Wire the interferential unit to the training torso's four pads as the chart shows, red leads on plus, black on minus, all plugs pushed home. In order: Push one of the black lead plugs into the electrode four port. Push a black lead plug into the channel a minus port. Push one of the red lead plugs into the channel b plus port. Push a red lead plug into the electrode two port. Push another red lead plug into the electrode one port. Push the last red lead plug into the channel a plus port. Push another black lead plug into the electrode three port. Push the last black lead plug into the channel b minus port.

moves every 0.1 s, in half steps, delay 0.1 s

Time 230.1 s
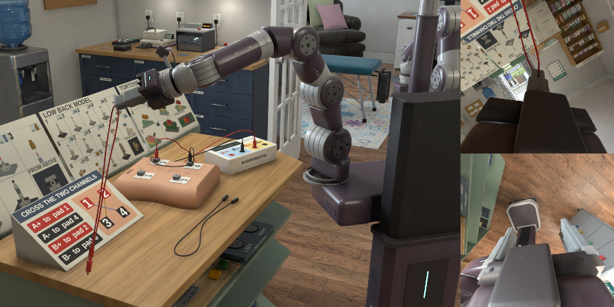C520 R654641706500600500597500524094e659549648 L429592573409539517461437433002e541556598

L510588520507496483500
L530594548508502480500
L548592570509510478500
L555594582511514472500
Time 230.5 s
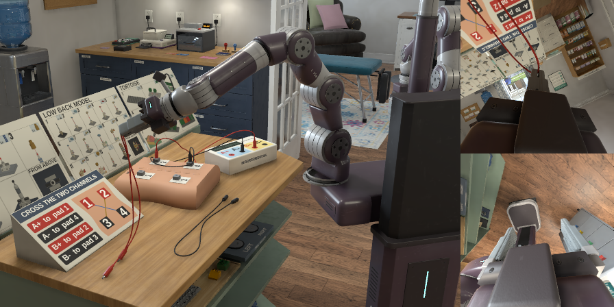C520 R653641706500600500597500524094e659549648 L432612579414548518455445430002e539557598

L557598586512514470500
L555596585512514470500
L555596585510514471500
L555596585508512471500
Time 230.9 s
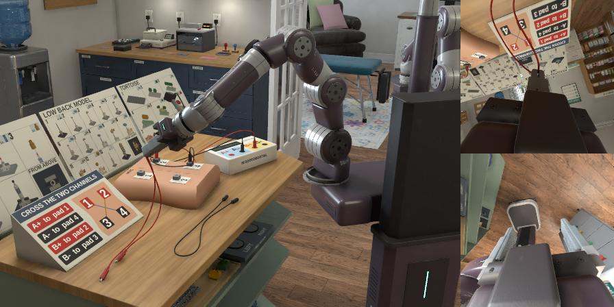C520 R654641706500600500597500524094e659549648 L443632597428563530438462431002e540557601

L554598583506510471500
L552596579506510471500
L550594576504510471500
L550596576504512471500
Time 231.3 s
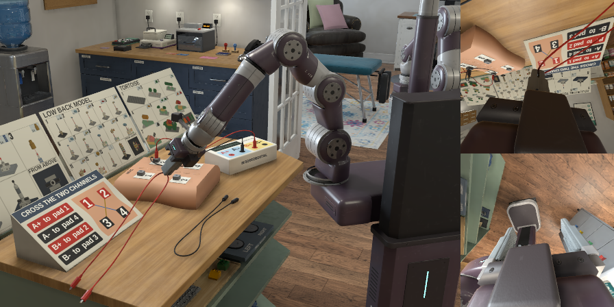C520 R654641706500600500597500524094e659549648 L455653614446575537427479435002e535560604

L550594576502514472500
L551594577501514475500
L551596577499512476500
L549592574496512478500
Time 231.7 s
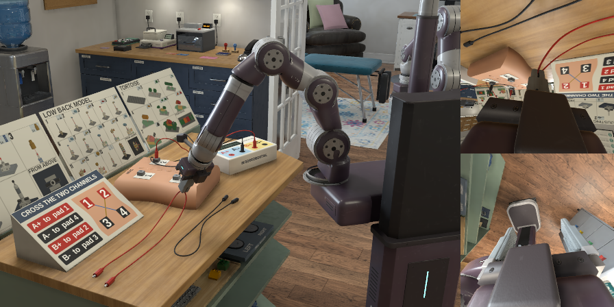C520 R654641706500600500597500524094e659549648 L465674631465584542419495442002e526566608

L548584570493512481500
L543572566490512485500
L539558557490510489500
L532544547492508493500
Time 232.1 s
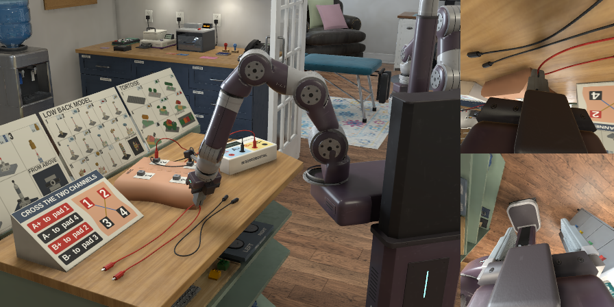C520 R653641706500600500597500524094e659549648 L475692646481590538414503449002e516575618

L522530532494506496500
L511516519495504498500
hold
L503500501
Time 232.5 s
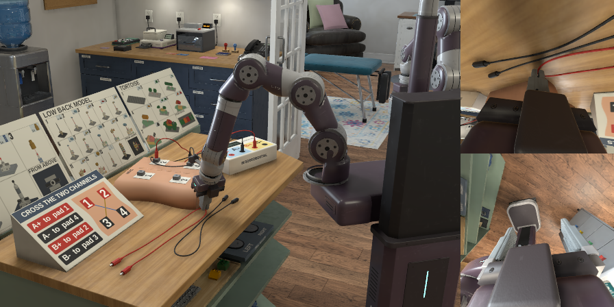C520 R654641706500600500597500524094e659549648 L479698652485593534412504453002e514580625

hold
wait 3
L502500499
L502502499500500500528
hold
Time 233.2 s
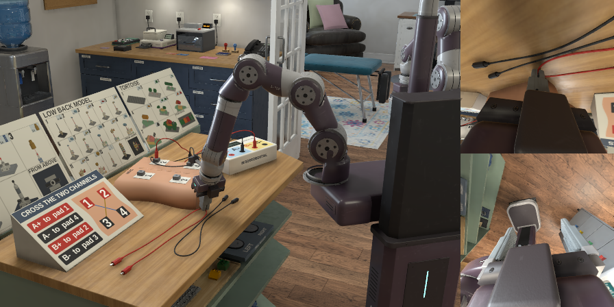C520 R654641706500600500597500524094e659549648 L479699652485593534412504453002e514580625

hold
hold
L505496496
L513484476501500502500
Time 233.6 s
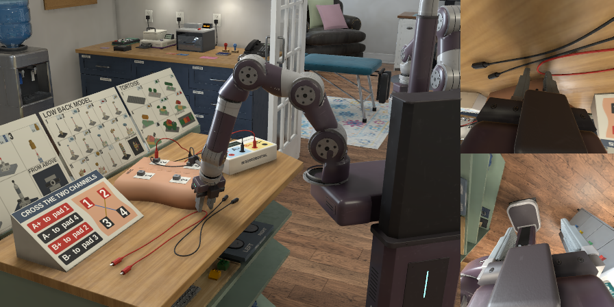C520 R654641706500600500597500524094e659549648 L479699652485593534412504453030e514581625

L521470452504500503500
L524456435509500505500
L520450426512496505500
L492456428504484503500
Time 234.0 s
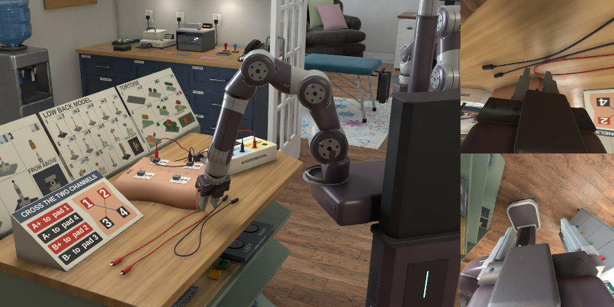C520 R653641706500600500597500524094e659549648 L483692641483591539412503452030e519576618

L462470436492468497500
L448482443485456496500
L446488448481450498500
L450492451482448500500
